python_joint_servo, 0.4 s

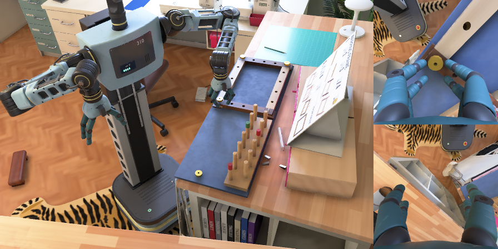R joints 115 69 -86 110 109 -112 -45, 401 -301 1218, 0 0 -100, 0 100 0, 112, tips 19 -66 131, 19 66 131, -19 66 131, -19 -66 131. L joints 42 76 -55 133 -106 88 122, 344 265 971, -1 -1 -100, 37 93 -1, 33, tips 19 24 131, 19 -25 131, -19 -24 131, -19 24 131. Torso joints 767. Base. Camera 1314 -574 2049, -61 40 -69, 62 78 -9
right.servo_j([2.001, 1.199, -1.507, 1.926, 1.896, -1.946, -0.777])
right.gripper.move(0.112)
right.move_thumb(0.019, -0.066, 0.131)
right.move_index(0.019, 0.066, 0.131)
right.move_middle(-0.019, 0.066, 0.131)
right.move_ring(-0.019, -0.066, 0.131)
left.servo_j([0.733, 1.324, -0.965, 2.320, -1.844, 1.536, 2.134])
left.gripper.move(0.033)
left.move_thumb(0.019, 0.024, 0.131)
left.move_index(0.019, -0.025, 0.131)
left.move_middle(-0.019, -0.024, 0.131)
left.move_ring(-0.019, 0.024, 0.131)
torso.move(0.767)
base.move(0.000, 0.000, 0.000)

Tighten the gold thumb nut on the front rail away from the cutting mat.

left.servo_j([0.682, 1.382, -0.919, 2.316, -1.826, 1.497, 2.906])
left.gripper.move(0.020)
left.move_thumb(0.019, 0.016, 0.130)
left.move_index(0.019, -0.015, 0.130)
left.move_middle(-0.019, -0.015, 0.130)
left.move_ring(-0.019, 0.015, 0.129)
